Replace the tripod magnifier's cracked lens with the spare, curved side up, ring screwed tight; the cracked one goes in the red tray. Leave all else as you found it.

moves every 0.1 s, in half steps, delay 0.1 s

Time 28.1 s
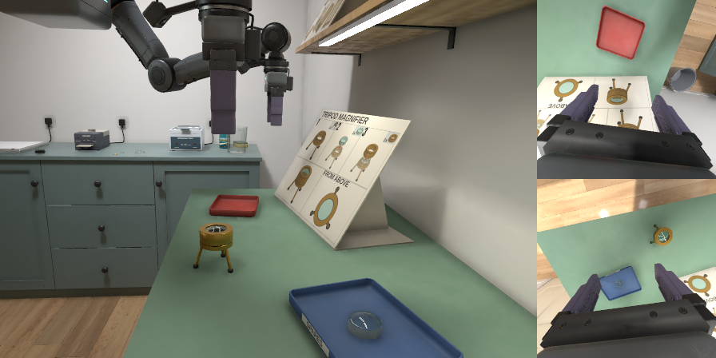C514 R487514375500600500491500600094e435388374 L505523506500600500491500600094e425491541

hold
R500494500 L500494500
R500480500e500480500 L500480500e500482500
R500464500e500464500 L500464500e500464500
R503454500e500456500 L501456498e500456500
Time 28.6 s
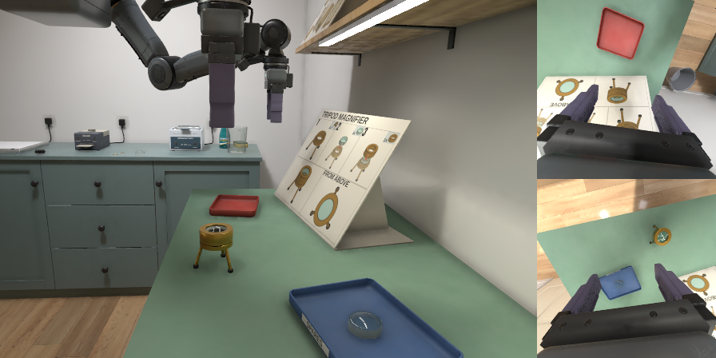C514 R487511375500600500491500600094e434386374 L505520506500600500491500600094e425490541

R500458500e500458500 L500458500e500458500
R500468500e503464500 L500468500e498462499
R500484500e503482500 L500484500e498478499
hold
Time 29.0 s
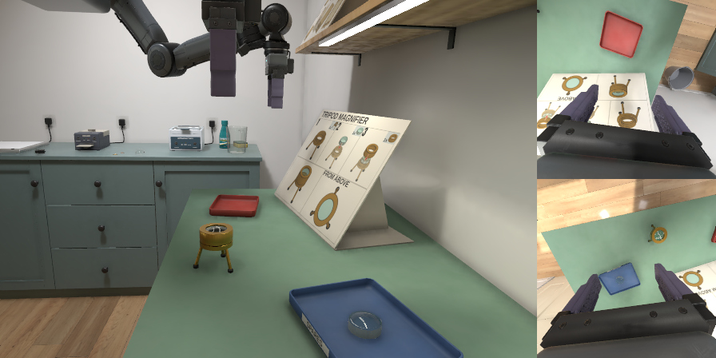C514 R487502375500600500491500600094e435376374 L505511506500600500491500600094e425480540

hold
hold
hold
hold
B500496502
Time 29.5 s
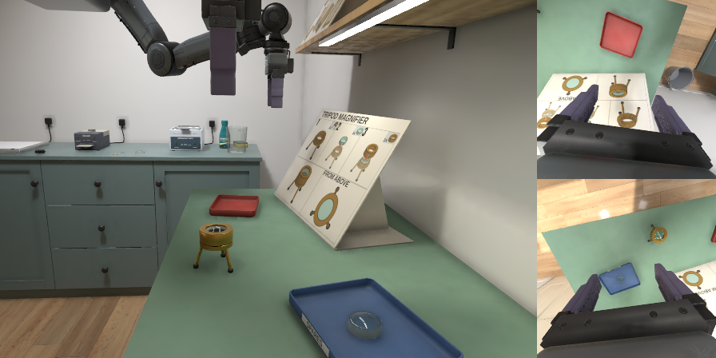C514 R487503375500600500491500600094e435377374 L505512506500600500491500600094e425480541

B499488505
B499477509
B498467512
B498459516
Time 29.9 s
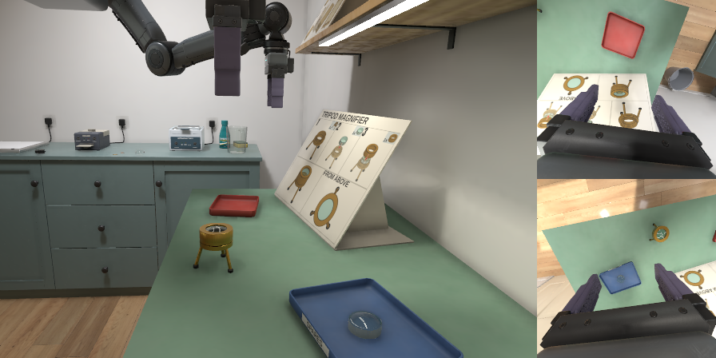C514 R489503372500600500489500599094e437377370 L505512503500600500489500599094e425480536

B498451519
B498445522
B498440523
B498436525
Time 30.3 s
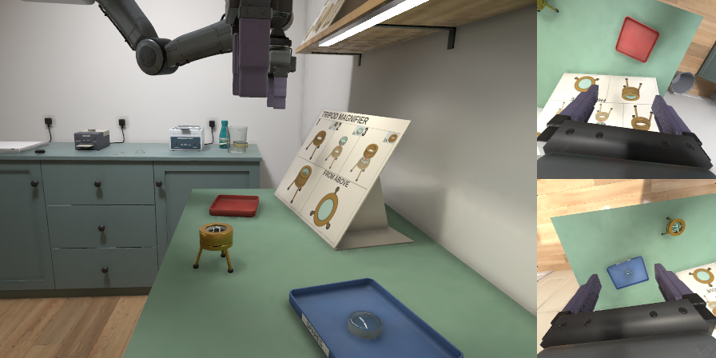C514 R497503358500600500484500599094e445377353 L506512489500600500483500599094e424480518

B497433526
B497433526
B498435526
B498438525
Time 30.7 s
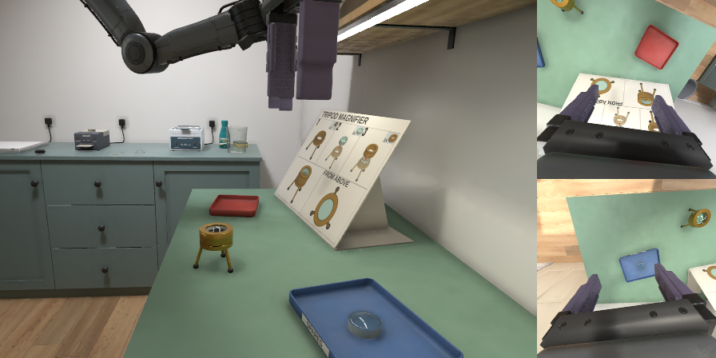C514 R509502339500600500476500597094e458377330 L508512470500600500476500597094e424480493

B498442523
B498447520
B498454518
B498462515
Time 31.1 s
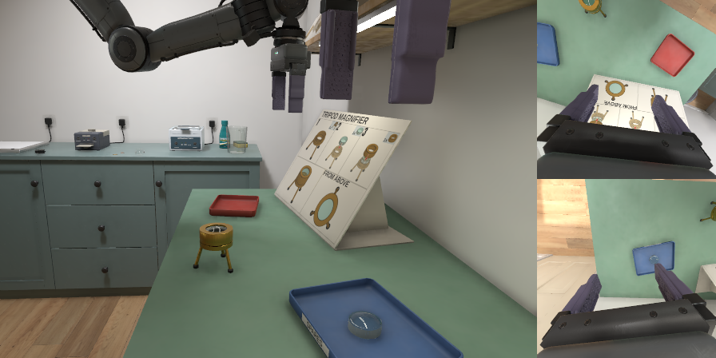C514 R524502321500600500468500595094e474377307 L512512452500600500468500595094e426480467

B499471511
B499481507
B499492504
hold
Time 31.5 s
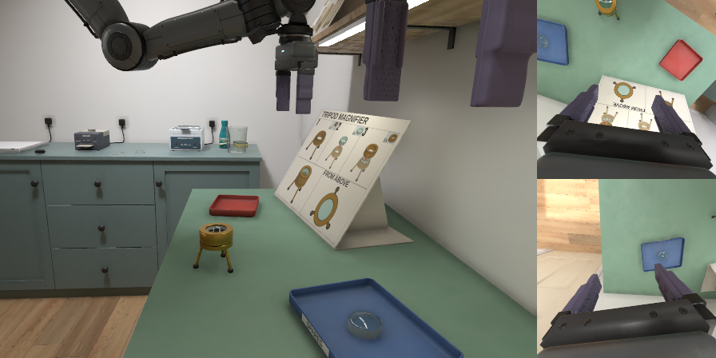C514 R530502315500600500466500594094e479377301 L514511445500600500465500594094e427480459

hold
hold
hold
hold
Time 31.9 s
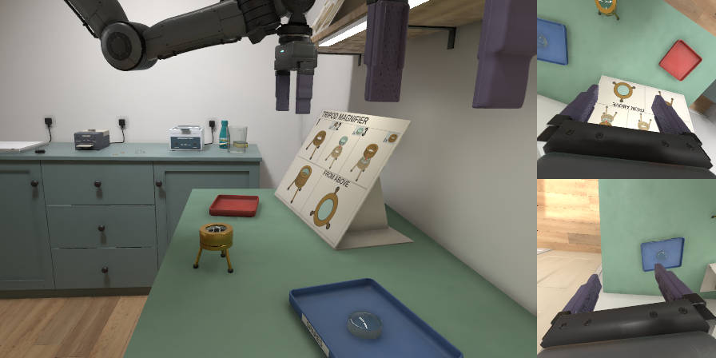C514 R529502315500600500465500594094e479377301 L514512446500600500465500594094e427480459

R493502509502504494486 L496502502503510493496
R487504520506508489500 L493504502508520483500
R478508531508512483500 L486508504510530475500
R473506540510516478500 L485510503513540467500
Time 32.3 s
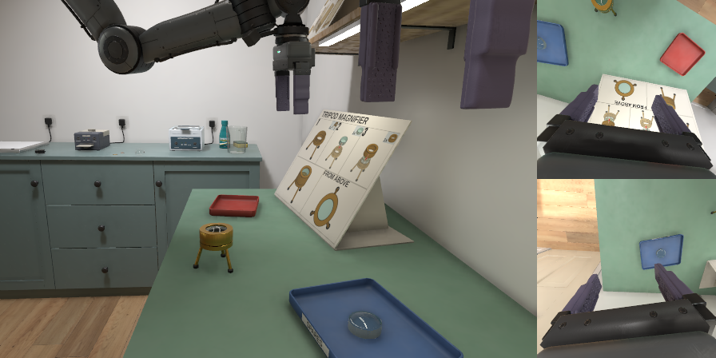C514 R528503317504600502468499595094e477377298 L513512446506600503472499596094e424482461

R469508545513518477500 L482512503517548465500
R470508547515518478500e467518461 L483512502520556465500
R471508549515518478500 L483510502523560465500
R470510547516518480500 L483510499522560466500
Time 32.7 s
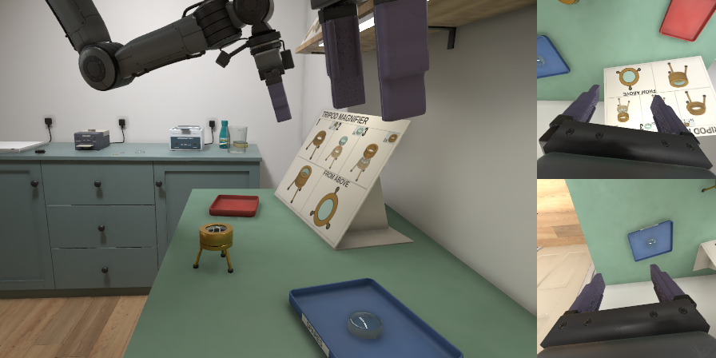C514 R522504327521597510480495598080e469380288 L509514447534594508507489599090e409491469

R470512547517520483500 L481510498523560468500
R471510546517520483500 L483510496526558467500
R473510547517518483500e484536475 L484510497528558468500
R471510546517518485500e489540481 L481510495529558470500
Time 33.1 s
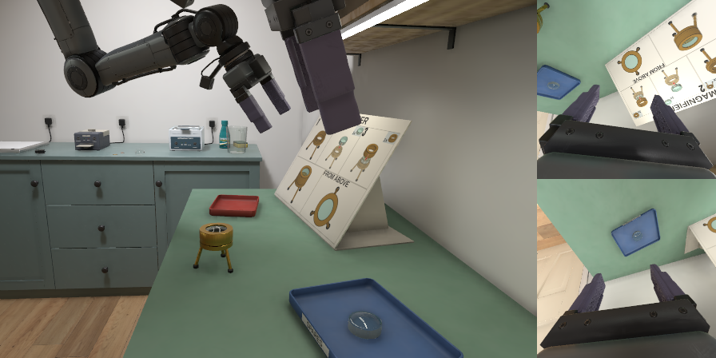C514 R515507337537591517494484599080e464387280 L505516446559581504544464582090e394493484

R471512546517518488500 L479510494531556468500
R473512547520518488500 L478514495532554467500
R471514546519520489500 L478514495535554466500e484456574
R470514547519520492500 L476516491535552466500
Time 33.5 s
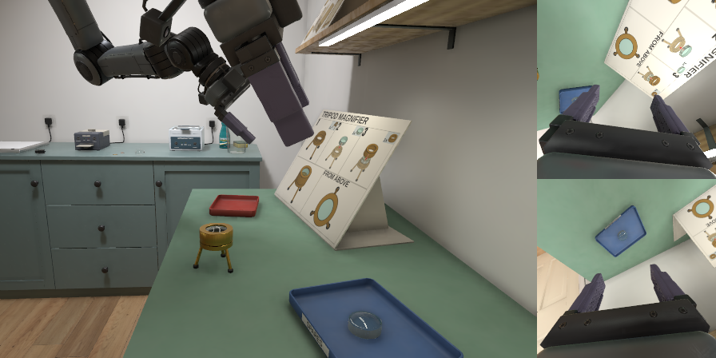C514 R509509348549584523505471596080e461398275 L501519445576565492560435546090e389484507

R470516550521520493500 L476516488536550465500
R473518550521520493500 L475518490539550464500
R470520550521522496500 L473520489539550464500
R470522550521522499500 L474522487540548463500
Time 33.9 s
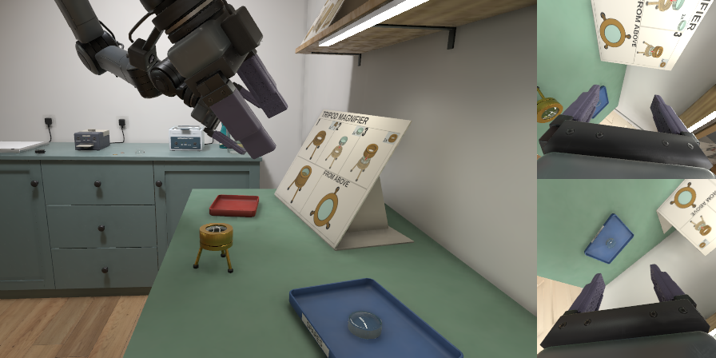C514 R501513360558577527520455587080e447429269 L495523442585546474547412496090e384477518

R470524553522522502500 L471524485541546461500
R473524553522524505500 L470526483541544461500
R472528554522526507500 L470530483544542461500
R472532554521528509500 L469534481545540459500
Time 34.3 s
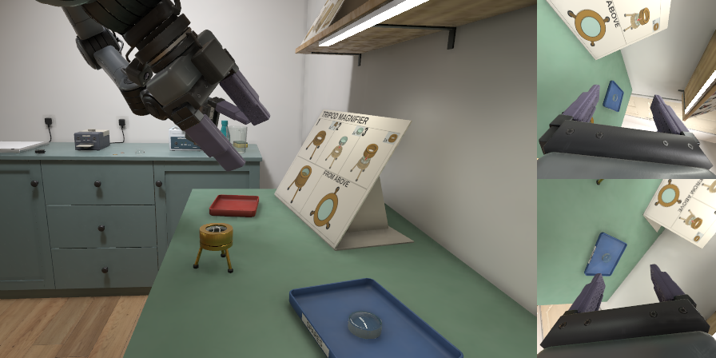C514 R495518370560574529534444575080e434450272 L489528439585534459517410460090e384475520

R472536557520530513500 L468538479547538461500
R472540557521532519500 L468542477547538461500
R475544560521534525500 L467548474548536462500
R474550561517538529500 L465554470550534463500
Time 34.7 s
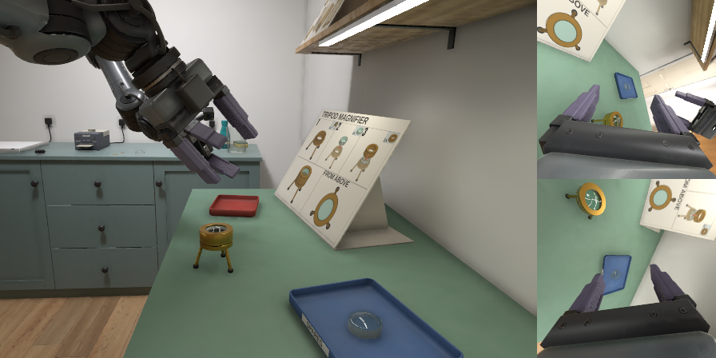C514 R488527384557578526559439552080e417477291 L481537434578526444470436429090e387475519

R474558561513544538500 L465560467549532465500
R476562565509550546500 L468566467549530468500e530514475
R481564559504552549500 L469570465544524474500e529518470
R484562552498548550500 L476566466536518480500
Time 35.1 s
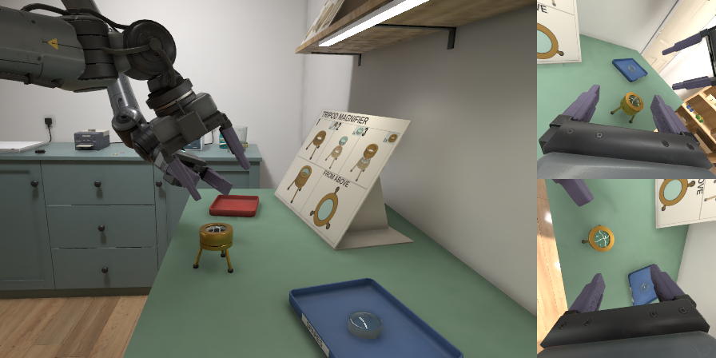C514 R482540398539591517589458521080e414492318 L473551426571530436441476423090e393478514

R486554540494544546500 L479560468528512487500
R489544532492538539500 L483552473521506493500
R494532523492528532500 L488540480514502496500
R496524517493520525500 L491528485510502498500
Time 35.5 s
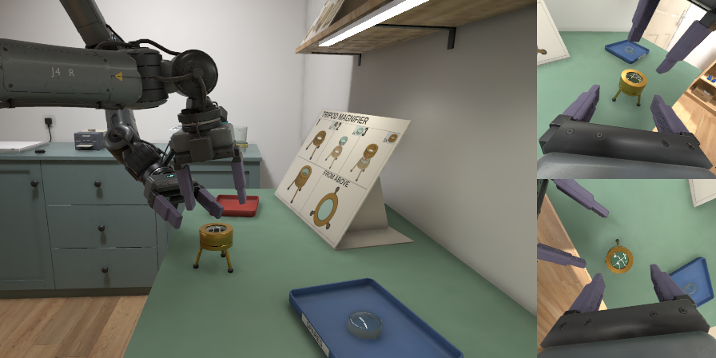C514 R480551406513599505599487494080e417497335 L470563420569535437434496425090e395482508

R497514510494512513500 L495516491
R500506503497506507500 L499508494
R500504500
hold
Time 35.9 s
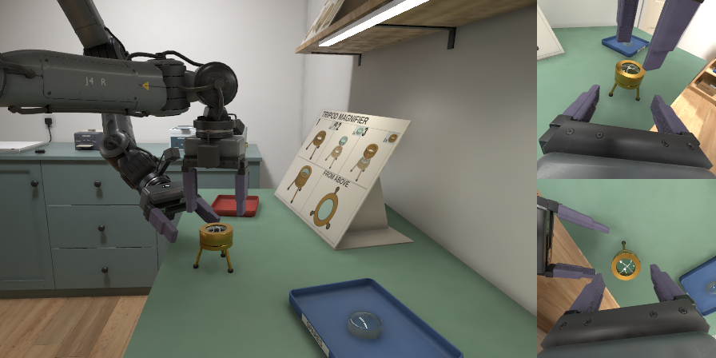C514 R479554408500600500599500484080e421498343 L469567418569537438433500426090e395484504

R500500500
hold
L500500500
hold
R500502500 L501502498
R500512500 L509506492
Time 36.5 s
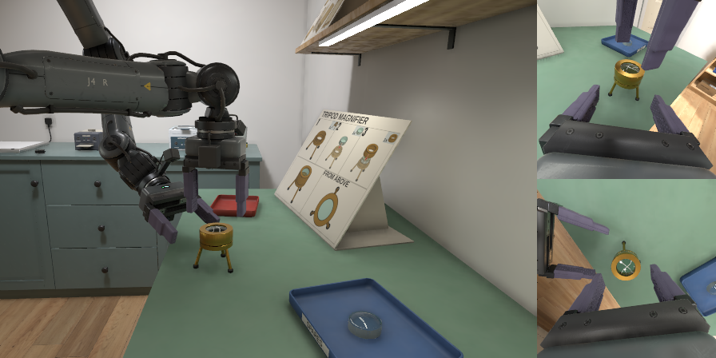C514 R479554408500600500599500484080e421498343 L469567418569537438433500426090e395484504

R499522502 L519512482
R499526502 L527516473
R500528500 L532520469
R501526498 L530520473503502500500
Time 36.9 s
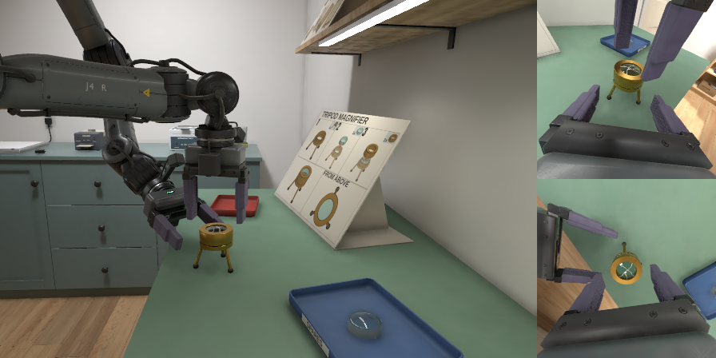C514 R479558409500600500599500484080e419498346 L472569414569537438433500426090e397486499

R499526502 L522516479
R499522502 L517512485500500500500
R500518500 L512512489
L507506491
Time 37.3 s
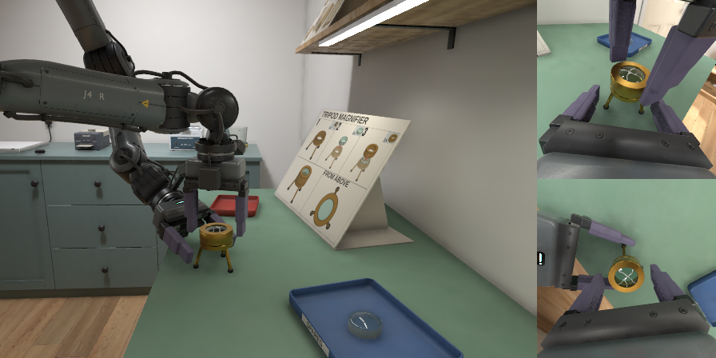C514 R479564409500600500599500484080e416498349 L478573409569537438433500426090e401489492

R500502500
hold
R500500500500502500467 L499500502500500500464
hold
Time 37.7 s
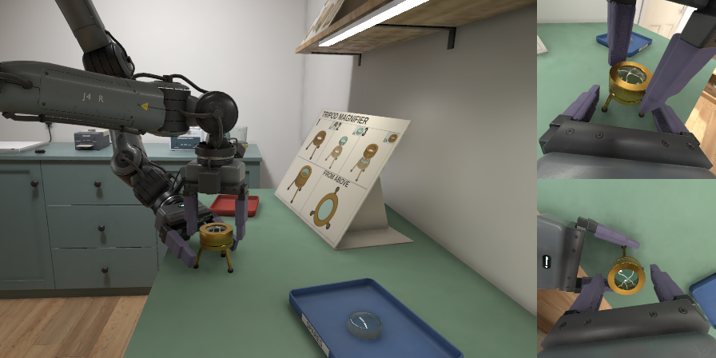C514 R479565409500600500599500484080e416498349 L479574408569537438433500426090e401489490

L500500500
hold
hold
hold
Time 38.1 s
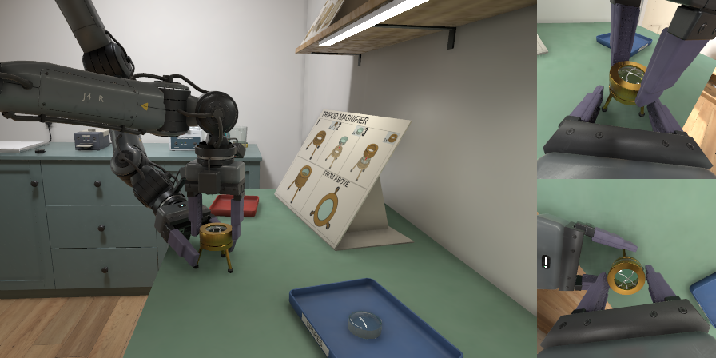C514 R479565409500600500599500483058e416498349 L479574408569537437433500426070e401489490

hold
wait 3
R500500500500496500500 L500504500
R502500501500486500500 L500506500
R502500501500454500500
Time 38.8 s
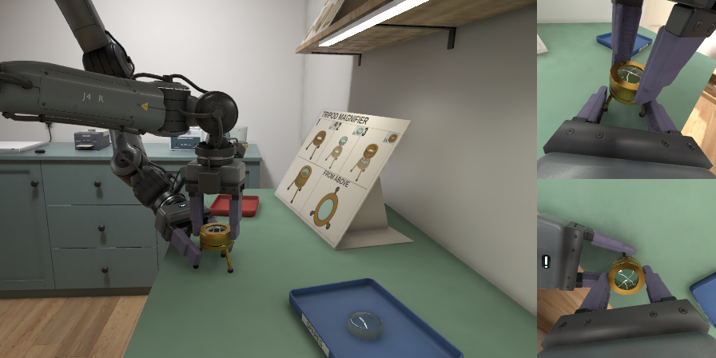C514 R479565409500600500599500485058e416498349 L479574408569537438433500426066e401489489

R500500500500420500500
R500500500500400500500
R500500500500394500500
R500500500500394500500
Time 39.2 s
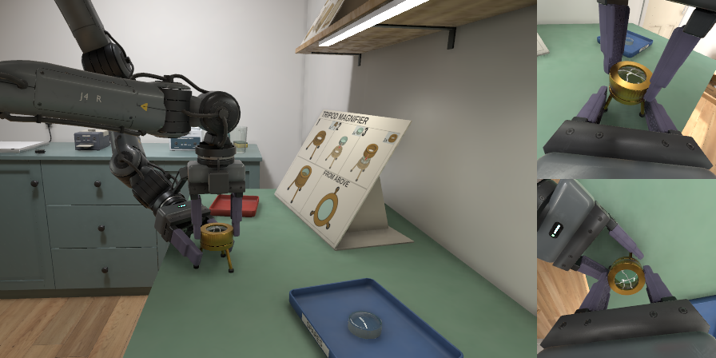C514 R479565409500600500590500544058e415498346 L479574408569537438433500425065e401489489

R502500501500394500500
R502500501500394500500
R502500501500396500500
R502500501500396500500
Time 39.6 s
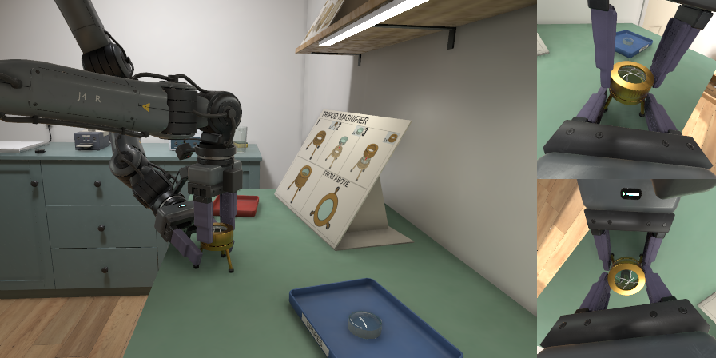C514 R479565409500600500529500596058e416498345 L479574408569537438433500426065e401489489

R502500501500396500500
R502500501500394500500
R502500501500394500500e522500502
R500500503500396500500
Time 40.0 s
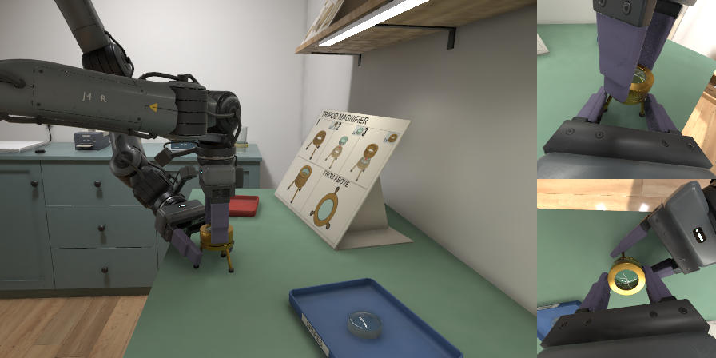C514 R479565408500600500460500592058e417498345 L479574408569537438433500426065e401489489

R500500503500396500500
R500500503500394500500
R500500503500394500500
R500500503500396500500
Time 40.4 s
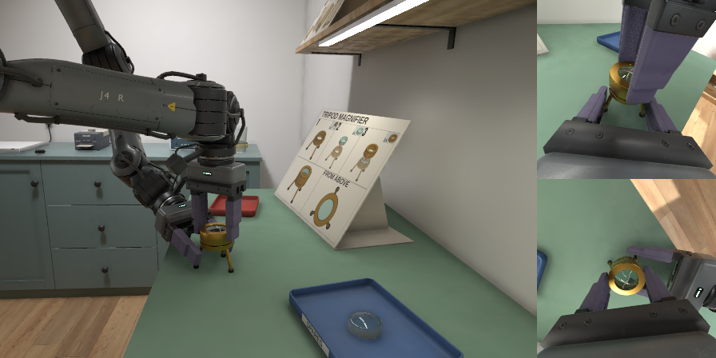C514 R479565408500600500406500535058e422498345 L479574408569537438433500426065e401489489

R500500503500396500500
R500500503500394500500
R498500503500394500500e534494499
R499500502500396500500e516498500
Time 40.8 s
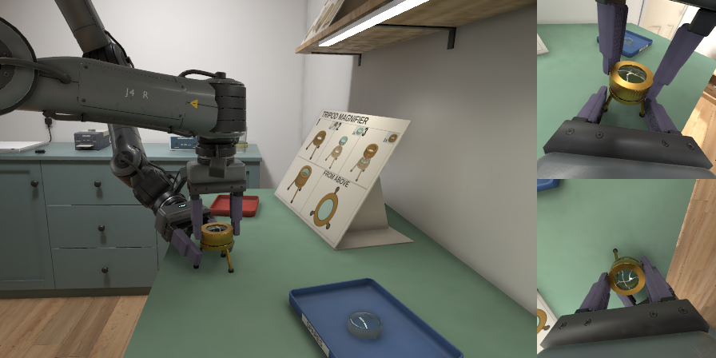C514 R479565408500600500410500456058e430497346 L479574408569537438433500426065e401489489

R499500502500394500500e502500501
R499500502500394500500e498500503
R499500502500394500500e499500502
R499500502500396500500e496500502
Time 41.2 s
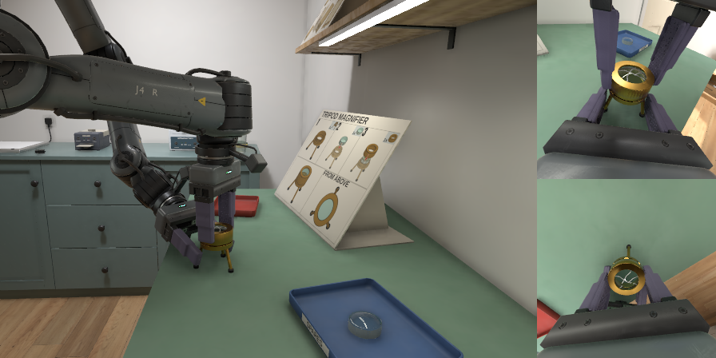C514 R479565409500600500470500405058e432497345 L479574408569536438433500426065e401489489

R499500502500394500500e497500500
R497500500500394500500e500500500
R498500499500394500500e500500500
R498500499502394501500e503498500
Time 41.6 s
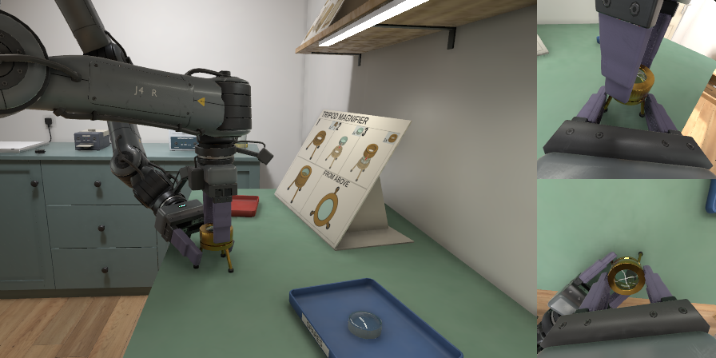C514 R479565409501600500548499412058e432497345 L479574408569536438433500426065e401489490

R498500499500396500500e508496499
R500500500500398500500e512496497
R500500500500408500510
R500500500500446500500e521496493
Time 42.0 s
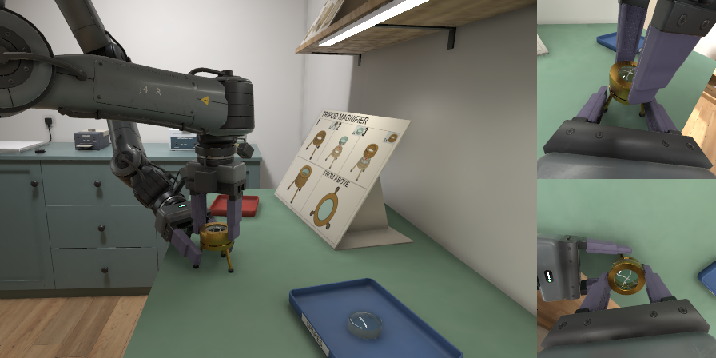C514 R479565409500600500596500472058e433496345 L479574408569536437433500426065e401489489

R500500500500482500500
hold
hold
hold
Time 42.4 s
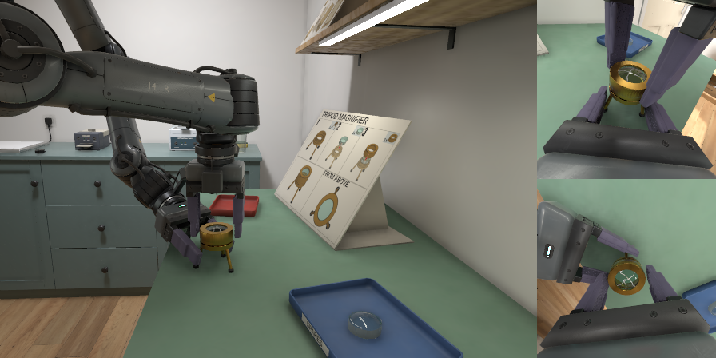C514 R479565409500600500600500497068e436496344 L479574408569536438433500426065e401489489

R500500497500508500500
R498500499500542500500
R499500502500578500500
R499500502500596500500
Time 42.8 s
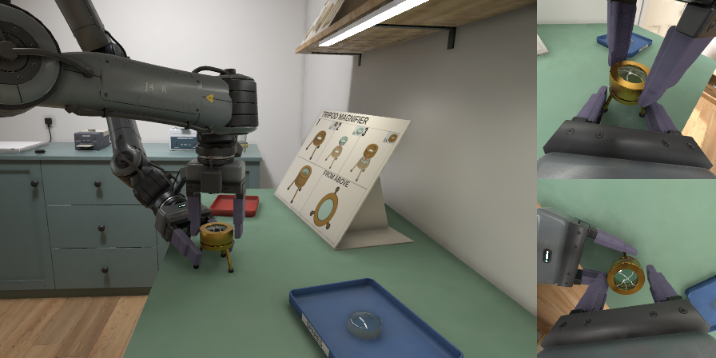C514 R479565409500600500599500483068e434496345 L479574408569536438433500426065e401489489

R498500499500602500500
R498500499500606500500
R500500500498606499500
R501500498498604499500
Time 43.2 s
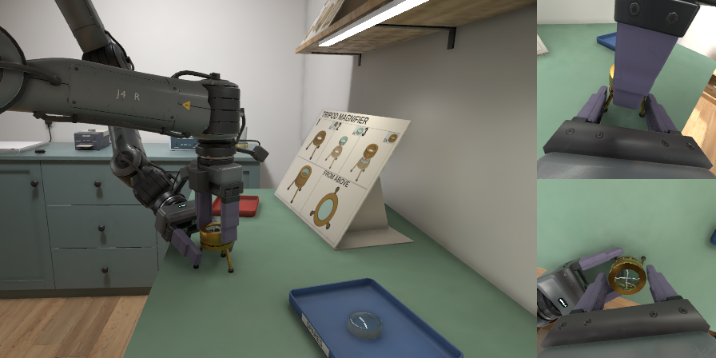C514 R479565409499600500559500419068e425498346 L479574408569536438433500426065e401489489

R500500500501604498500
R500500500501606498500
R498500499498604499500
R500500500498604499500
